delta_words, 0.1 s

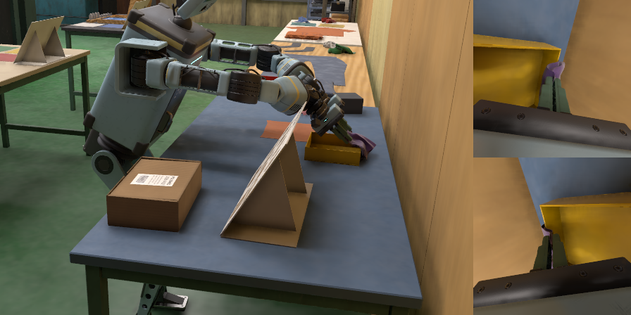R 408 585 1835, 74 66 -13, -64 75 14, 5. L 423 574 1922, 73 66 -18, 64 -75 -15, 2. Base. Camera 662, 1 34 94, 100 -3 0

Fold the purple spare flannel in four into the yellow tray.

R left 13 down 14 away 1 tipaway 1 tipleft 3 open 2 L left 14 down 15 away 1 tipleft 3 open 2
